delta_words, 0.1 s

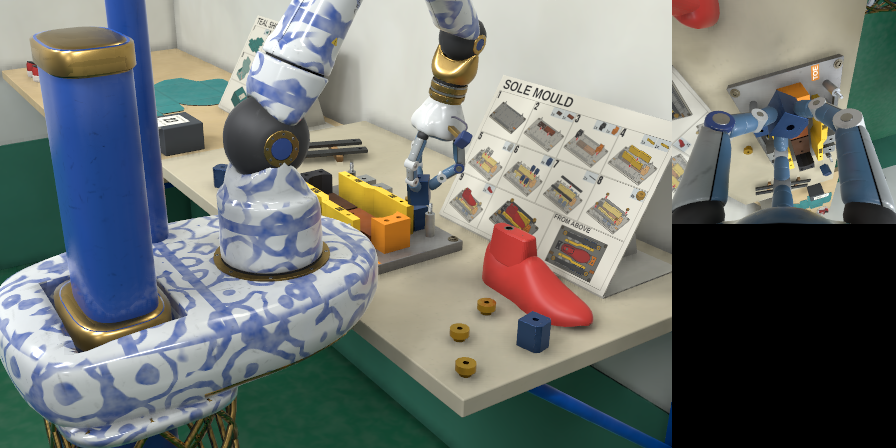R 140 512 1363, -22 97 5, -96 -22 19, 28, tips 0 -17 143, 22 8 145, -23 9 145. Base. Camera 1487, -1 40 92, 100 1 0

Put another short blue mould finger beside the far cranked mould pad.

R left 6 up 1 away 59 ccw 15 close 15t500515492i470491483m532488481 B500500500
